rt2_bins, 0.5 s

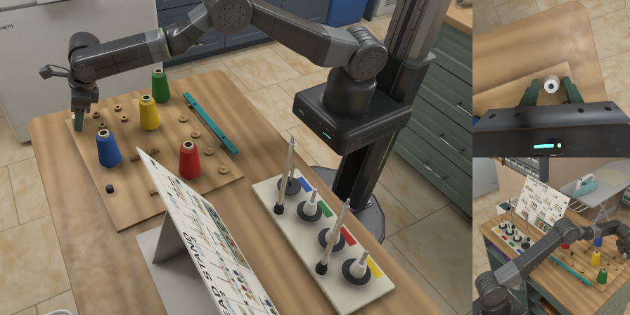R 824 -283 26, 29 -8 -95, -26 -97 0, 44. Base. Camera 902 659 764, -38 -58 -72, -86 52 4

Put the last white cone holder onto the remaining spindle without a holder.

0 126 130 131 128 128 128 198 128 128 128
